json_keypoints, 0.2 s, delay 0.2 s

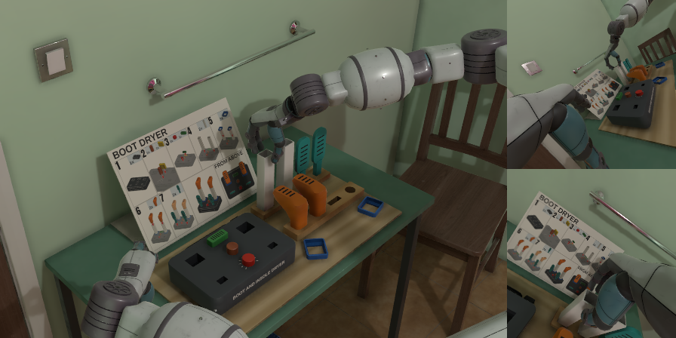R 851 -326 215, 4 -2 -100, 94 -35 5, 46, tips 21 25 153, 30 91 154, 6 92 155. L 867 247 212, 18 -38 -91, -38 82 -42, 119, tips 22 14 152, 30 -130 154, 6 -130 154. Base. Camera 271 1013 1183, 34 -74 -58, -91 -42 0
{"right": {"points": [846.2, -322.9, 335.0, 819.9, -314.2, 213.6, 882.0, -337.2, 216.6], "thumb": [21.3, 24.6, 152.9], "index": [29.7, 91.2, 154.5], "middle": [5.9, 91.7, 154.9]}, "left": {"points": [845.6, 292.6, 321.0, 840.7, 304.3, 182.9, 893.6, 189.8, 241.3], "thumb": [21.6, 13.6, 151.9], "index": [29.9, -129.6, 153.6], "middle": [5.8, -130.2, 154.5]}, "base": [0.0, 0.0, 0.000]}

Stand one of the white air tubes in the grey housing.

{"right": {"points": [846.4, -322.4, 321.4, 820.3, -313.8, 200.0, 882.5, -336.2, 203.1], "thumb": [21.5, 25.1, 153.0], "index": [29.7, 90.6, 154.7], "middle": [6.0, 91.8, 154.5]}, "left": {"points": [845.3, 292.4, 321.4, 840.5, 304.1, 183.3, 893.2, 189.5, 241.8]}, "base": [0.0, -0.1, 0.000]}
